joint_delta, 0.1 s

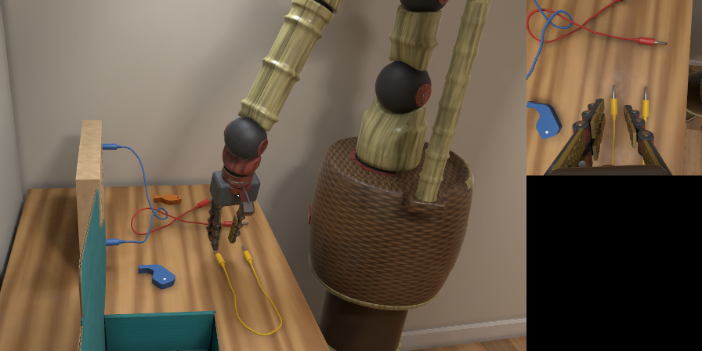R joints -41 0 62 90 -26 34 127, 403 237 79, 12 -23 -97, -89 -46 0, 32. Torso joints 272. Camera 302 1241 734, 2 -90 -44, -99 -8 10

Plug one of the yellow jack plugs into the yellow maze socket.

R496525517478491482532500
